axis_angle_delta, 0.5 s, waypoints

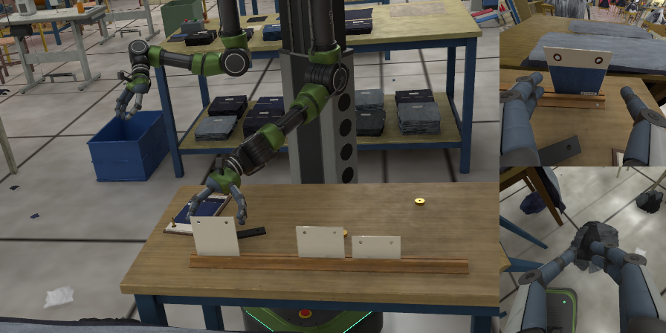R 453 -356 1033, 67 6 -74, 9 -100 0, 24, tips 0 -21 145, 12 20 147, -12 20 147. L 585 333 960, 73 58 -37, 62 -79 -1, 116, tips 0 67 146, 12 -66 147, -12 -66 147. Base. Camera 1218 1368 1670, -53 -73 -44, -77 63 -12

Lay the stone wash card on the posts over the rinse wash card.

right position: 0.0 0.0 0.0; gripper: 2.4; thumb: 0.0 0.0 0.0; index: 0.0 0.0 0.0; middle: 0.0 0.0 0.0
left position: 0.2 0.9 0.0; rotation: 0.62 -0.77 0.10 10.5; thumb: 0.0 0.0 0.0; index: 0.0 0.0 0.0; middle: 0.0 0.0 0.0
base: 0.0 0.0 0.0
